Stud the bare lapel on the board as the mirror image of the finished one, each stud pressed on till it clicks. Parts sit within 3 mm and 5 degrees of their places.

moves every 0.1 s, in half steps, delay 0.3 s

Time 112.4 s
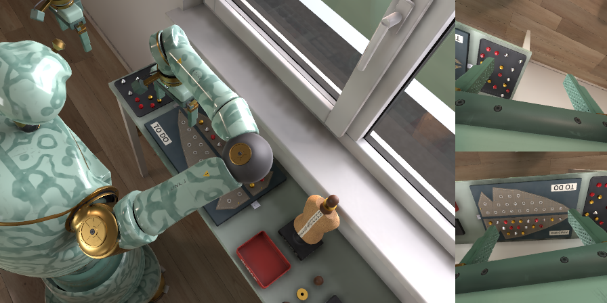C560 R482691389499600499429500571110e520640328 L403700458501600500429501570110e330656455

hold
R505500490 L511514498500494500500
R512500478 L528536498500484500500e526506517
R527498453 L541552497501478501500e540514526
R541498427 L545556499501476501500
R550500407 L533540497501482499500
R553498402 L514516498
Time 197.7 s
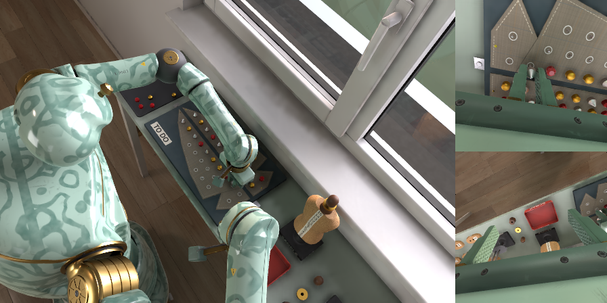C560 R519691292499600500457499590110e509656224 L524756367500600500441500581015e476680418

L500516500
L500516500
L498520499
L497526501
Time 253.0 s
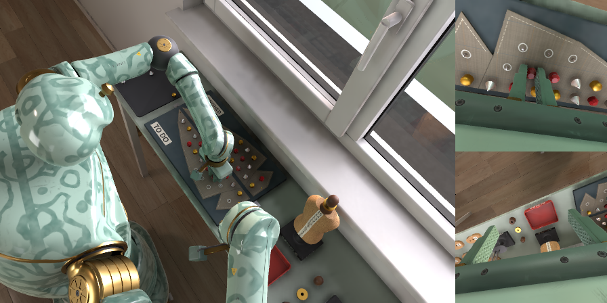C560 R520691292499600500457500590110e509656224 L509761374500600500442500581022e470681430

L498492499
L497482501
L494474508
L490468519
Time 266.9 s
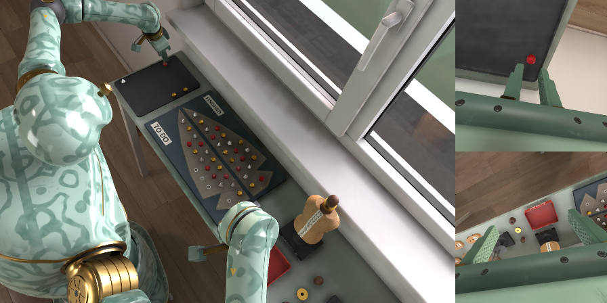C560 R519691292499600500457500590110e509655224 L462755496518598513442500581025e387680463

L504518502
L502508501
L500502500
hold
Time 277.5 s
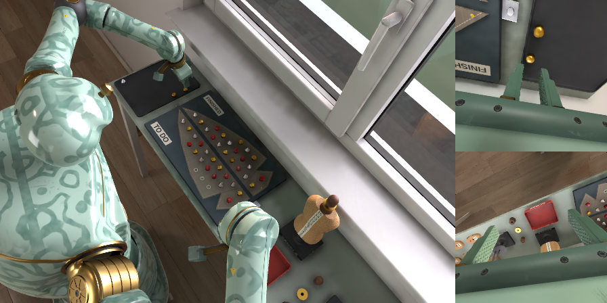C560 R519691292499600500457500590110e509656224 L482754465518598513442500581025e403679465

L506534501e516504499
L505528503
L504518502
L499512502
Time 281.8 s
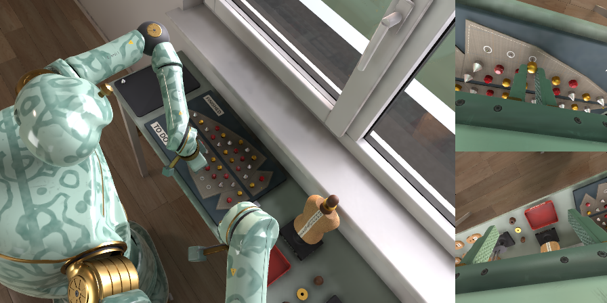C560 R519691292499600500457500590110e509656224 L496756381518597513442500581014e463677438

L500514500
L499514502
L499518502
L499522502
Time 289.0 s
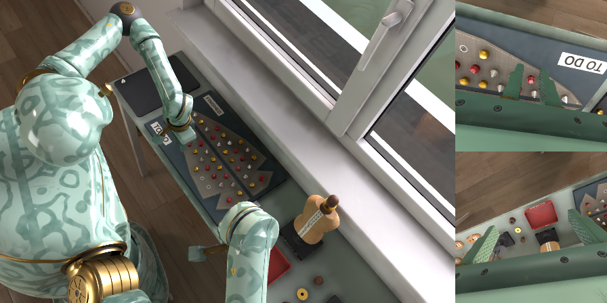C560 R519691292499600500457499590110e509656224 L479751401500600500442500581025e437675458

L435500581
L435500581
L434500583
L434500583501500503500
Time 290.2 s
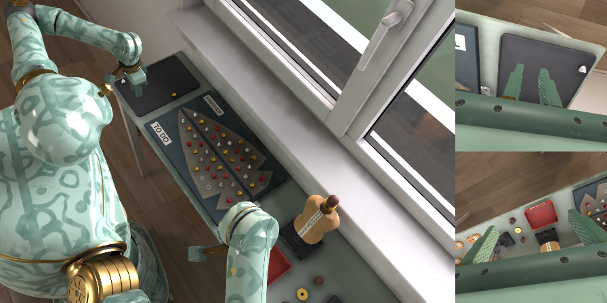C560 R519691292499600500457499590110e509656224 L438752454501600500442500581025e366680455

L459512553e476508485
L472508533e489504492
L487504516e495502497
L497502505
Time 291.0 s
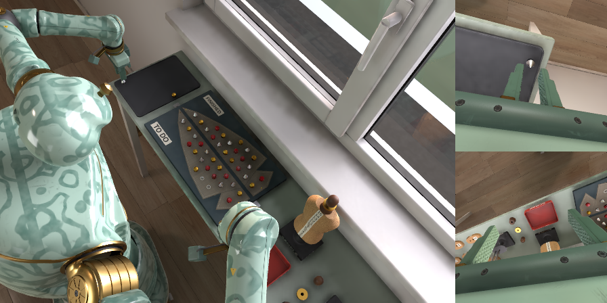C560 R519691292499600500457500590110e509655224 L425755472500600500441500581025e358682450

L500516500
L500532500
L498534499
L498528499
L498518499
L500510500
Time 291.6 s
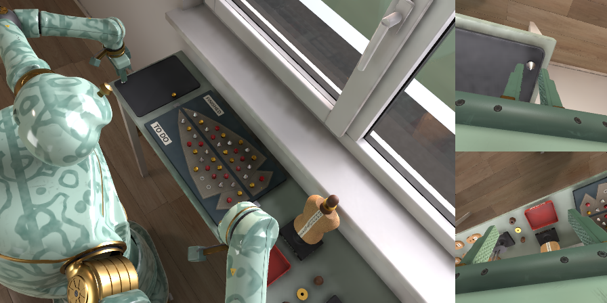C560 R519691292499600500457500590110e509655224 L425759472500600500441500581025e359682450

hold
hold
L498498499500500500475
hold
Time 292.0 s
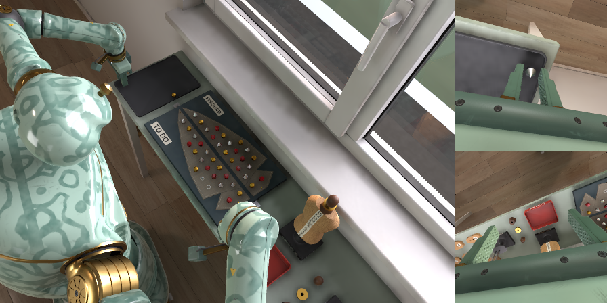C560 R519691292499600500457500590110e509655224 L425763472500600500441500581025e360682451

L500500500
hold
hold
hold
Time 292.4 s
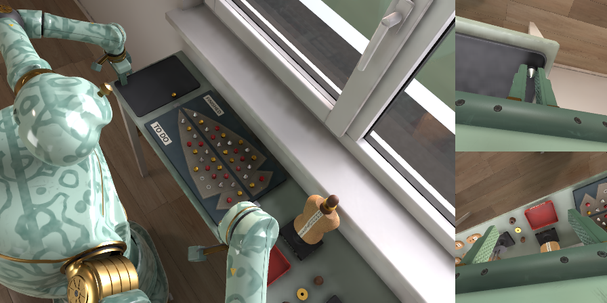C560 R519691292499600500457500590110e509655224 L425763472500600500441500581015e360682451

L500488500
L500474500
L504460493
L512452481e495504497
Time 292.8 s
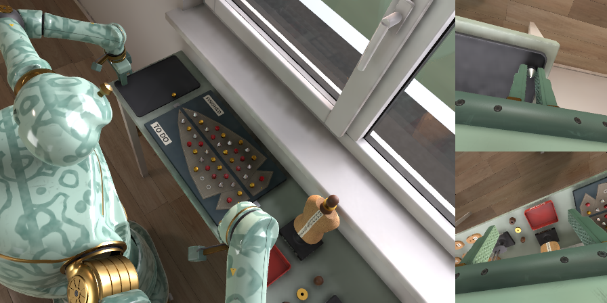C560 R519691292499600500457500590110e509655224 L425763472500600500441500581015e360682451

L529458461
L546468443
L558484429
L562496420
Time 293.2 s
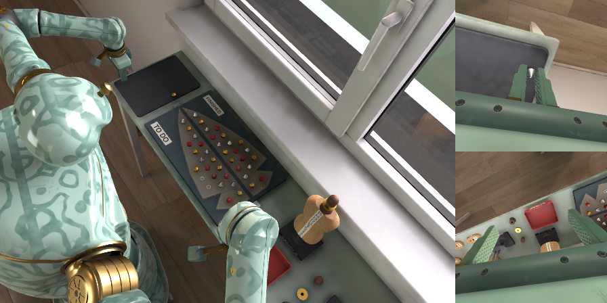C560 R519691292499600500457500590110e509656224 L428753468500600500441500581015e359682451

L564500416
L566498417
L566498417501500498500
L564500416e601490530
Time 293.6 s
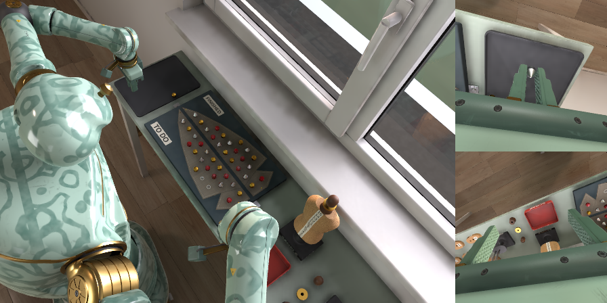C560 R519691292499600500457500590110e509656224 L441752451500600500441500581015e371680458

L564500416
L566498417
L567498415
L567498415
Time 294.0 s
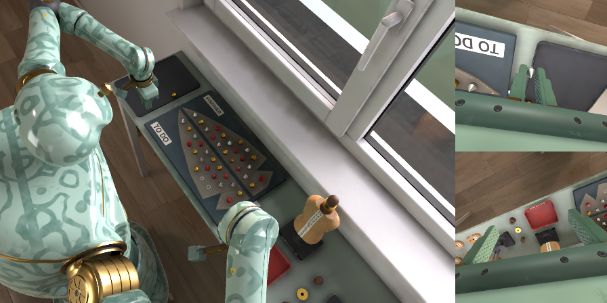C560 R519691292499600500457500590110e509656224 L453752434500600501441499581015e386679463

L564500416
L564500416499500497500
L567498415
L567498415
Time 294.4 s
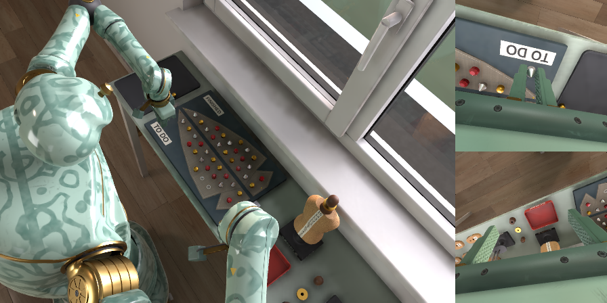C560 R519691292499600500457500590110e509656224 L469752414499600501441499581015e420676463

L566498417
L566498417
L566500417
L565504419
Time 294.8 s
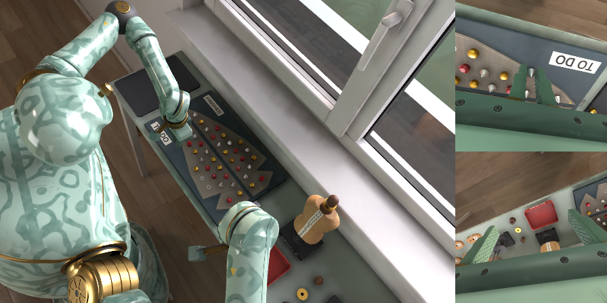C560 R519691292499600500457500590110e509656224 L481752397499600501441499581015e440676457

L558506429
L546506443
L529504466
L515504485
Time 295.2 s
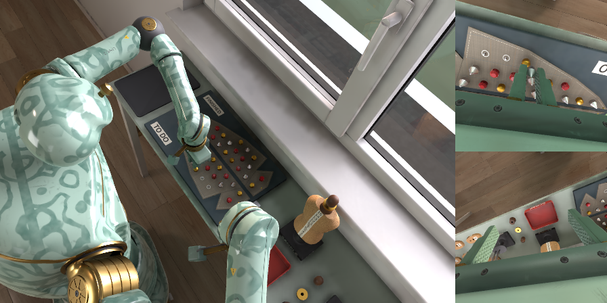C560 R519691292499600500457500590110e509656224 L496752378499600501441499581015e463676439

hold
hold
hold
L498508499
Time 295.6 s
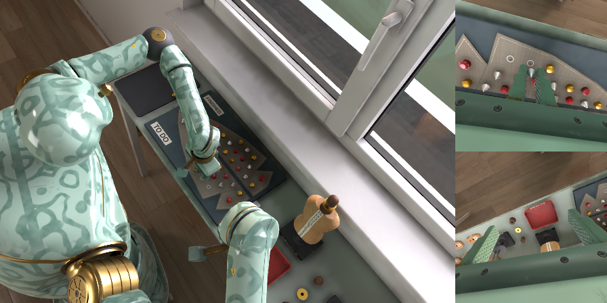C560 R519691292499600500457500590110e509656224 L500753373500600500441500581015e467677434

L498518499
L498520499
L498518499
L498516499
L500516500
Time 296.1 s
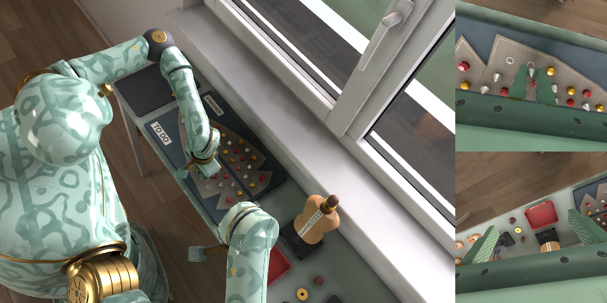C560 R519691292499600500457499590110e509656224 L500756372499600500441500581015e467679434

L500514500
L500514500
L499518502
L499522502
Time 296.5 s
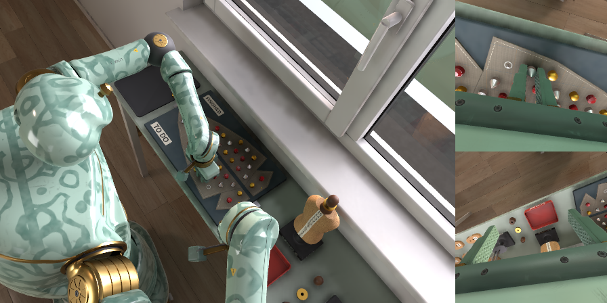C560 R519691292499600500457499590110e509656224 L500759372500600500441500581015e467681433

L499524502
L497522501500500500500
L497524501
L497528501
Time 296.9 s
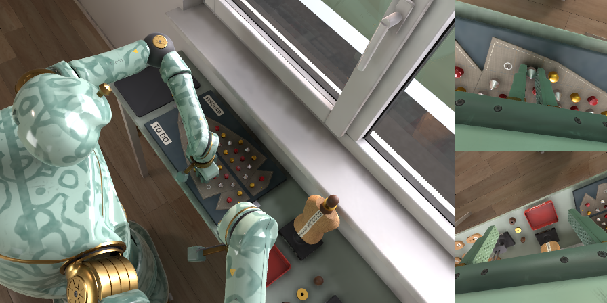C560 R519691292499600500457500590110e509656224 L500760372500600500441500581015e467682433

L497530501
L497526501
L497512501
L498496499
L498492499
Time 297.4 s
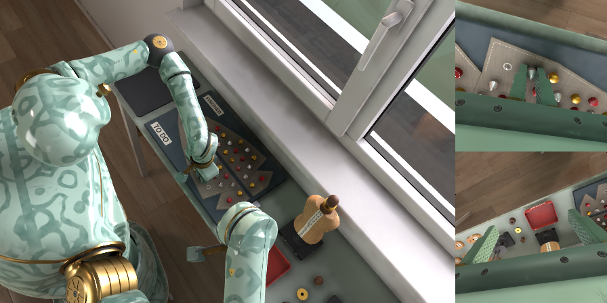C560 R519691292499600500457500590110e509656224 L500761372501600500441500581015e467682433

hold
hold
hold
L498492499500500500510
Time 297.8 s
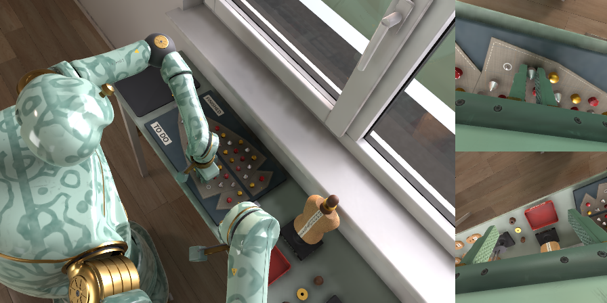C560 R520691292499600500457499590110e509656224 L500761372500600500441500581015e467682433

hold
hold
hold
hold
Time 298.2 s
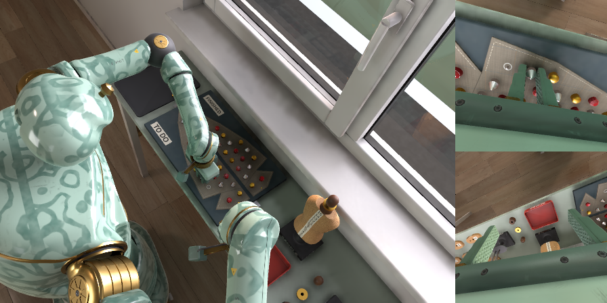C560 R519691292499600500457499590110e509656224 L500760372500600500441500581025e467681433

L500492500
L499482502
L496472507
L493468519
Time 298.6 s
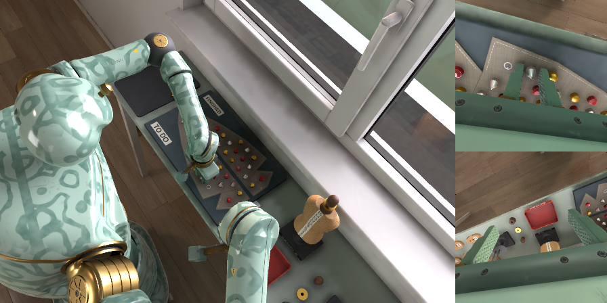C560 R519691292499600500457500590110e509656224 L499759372500600500441500581025e467681433

L487472543
L476478567
L472488584
L470496592
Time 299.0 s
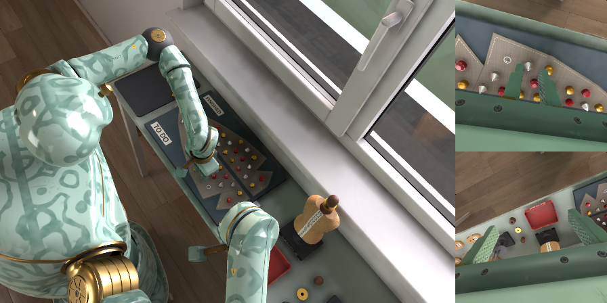C560 R519691292499600500457499590110e509656224 L499753376500600500441500581025e464676438

L468500596
L466500595
L467500593501500503500
L469500594
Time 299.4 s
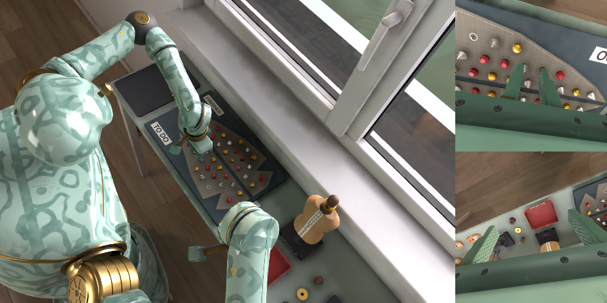C560 R519691292499600500457499590110e509656224 L493751394501600500441501581025e448675452

L468500596
L466500595
L467500593
L467500593
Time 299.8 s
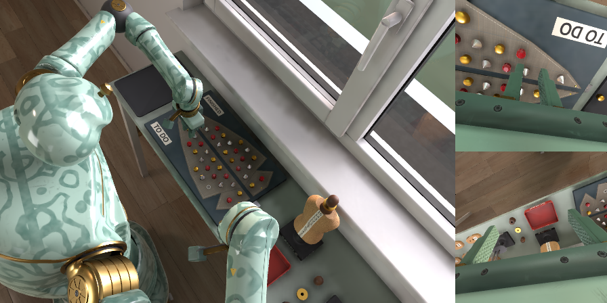C560 R519691292499600500457499590110e509656224 L486751415500600500441500581025e430676461

L467504593
L467508593
L469510590
L472512584
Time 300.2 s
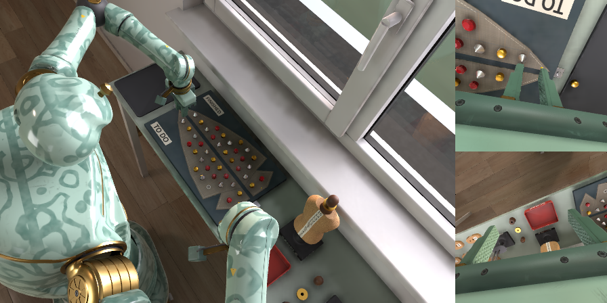C560 R519691292499600500457499590110e509656224 L480752436500600500441500581025e413677465

L478512563501500503500
L486508540
L495504518
L498500504
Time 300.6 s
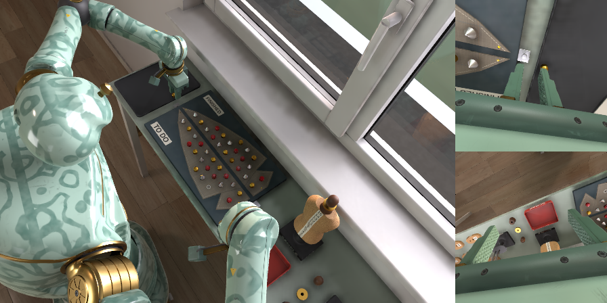C560 R519691292499600500457499590110e509656224 L474754453501600500441501581025e405679465

hold
hold
L501516498
L499532497
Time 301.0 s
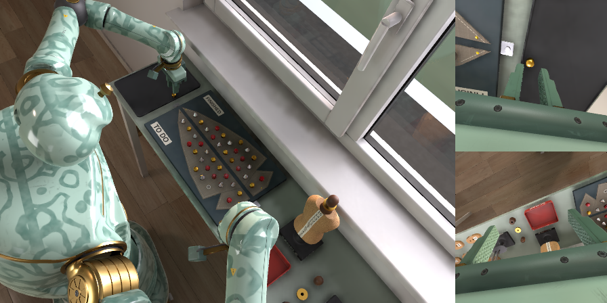C560 R519691292499600500457500590110e509656224 L472755458499600500441500581025e403679465

L498536499
L500530500
L498520499
L498508499
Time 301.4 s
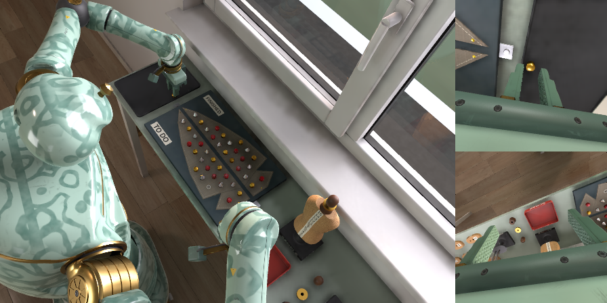C560 R519691292499600500457500590110e509656224 L472760458499600500441499581025e404680465

L498502499
hold
L500500500500500500475
hold
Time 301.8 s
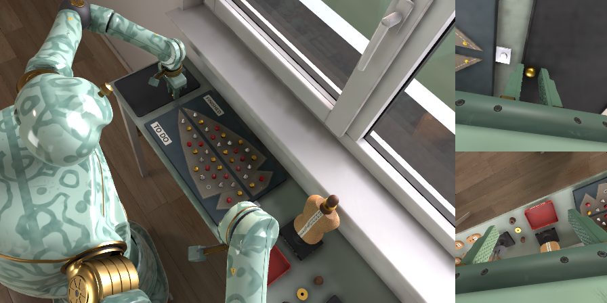C560 R519691292499600500457500590110e509656224 L472763458499600500441500581025e405682465

hold
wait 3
L500486500
L501474498
L502460492
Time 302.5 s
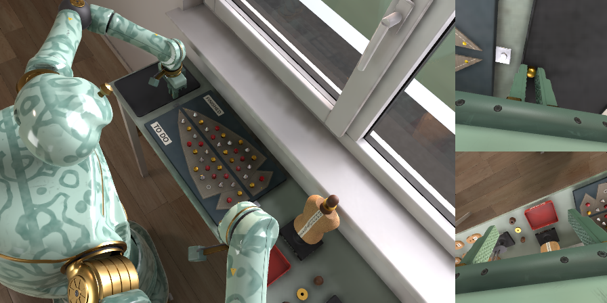C560 R519691292499600500457500590110e509656224 L472763458499600500441500581014e405682465

L506452480
L516458456
L526468432
L531482415
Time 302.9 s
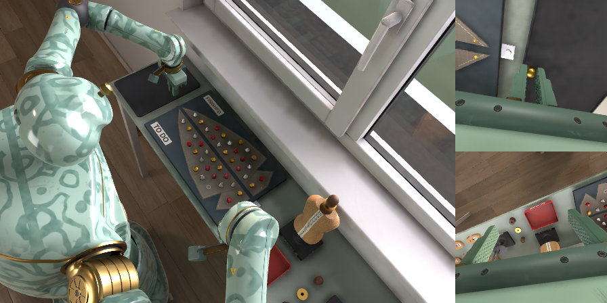C560 R519691292499600500457500590110e509656224 L473756456500600500441500581014e404680465

L534494405499500497500
L535500403e568492490
L535500403
L535498403
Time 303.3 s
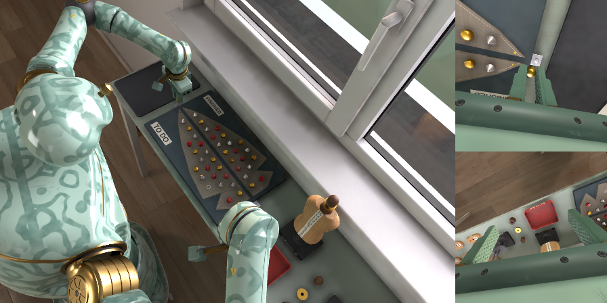C560 R519691292499600500457500590110e509656224 L479751439500600500441499581014e414678465

L535500403
L535500403
L536498401
L536498401
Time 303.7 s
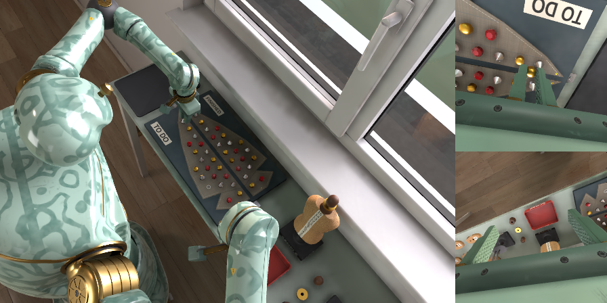C560 R519691292499600500457500590110e509656224 L487752418500600500441500581014e431677460

L535498403
L534498405
L534500405
L535502403
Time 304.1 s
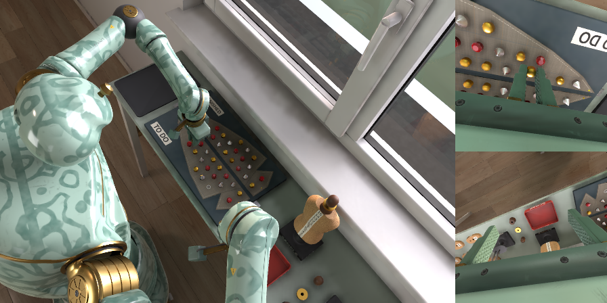C560 R519691292499600500457500590110e509656224 L493751399499600500441499581014e446676453

L534502405499500497500
L530504416
L524506433
L514506460
